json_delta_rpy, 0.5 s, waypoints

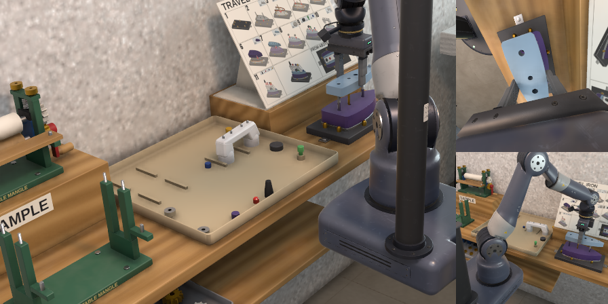R 427 -282 132, 0 0 -100, 100 8 -1, 57. Base. Camera -758 1189 850, 68 -59 -44, -68 -73 -8

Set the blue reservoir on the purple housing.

{"arm": {"position": {"x": -1.4, "y": -1.5, "z": -30.0}, "rotation": {"roll": -0.2, "pitch": 0.0, "yaw": -0.5}, "grip": 0.44}, "base": {"forward": -0.4, "left": 0.1, "turn_left": 0.0}}
